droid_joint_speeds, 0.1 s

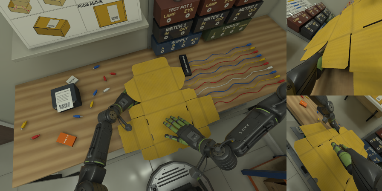R joints 78 27 -113 131 19 -80 99, 357 -19 846, 9 2 -100, 93 34 9, 33, tips 65 98 77, 27 143 97, 4 149 106, -17 143 100, -38 119 90. L joints 53 29 -66 57 100 -31 -64, 637 143 767, 30 -11 -95, -49 84 -25, 29, tips 56 -104 74, 27 -143 97, 4 -153 102, -18 -145 97, -40 -124 84. Torso joints 418. Base. Camera 309 168 1539, 41 -13 -90, -34 -94 -1

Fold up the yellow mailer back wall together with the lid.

[0.00, 0.00, 0.00, 0.00, 0.00, 0.00, 0.00, 0.68, -0.022, 0.003, -0.002, 0.000, 0.000, 0.000, 0.000, 0.000, 0.000, 0.000, 0.000, 0.000, 0.000, 0.000, 0.000, 0.00, 0.00, 0.00, 0.00, 0.00, 0.00, 0.00, 0.70, 0.000, 0.000, 0.000, 0.000, 0.000, 0.000, 0.000, 0.000, 0.000, 0.000, 0.000, 0.000, 0.000, 0.000, 0.000, 0.000, 0.000, 0.000, 0.00]
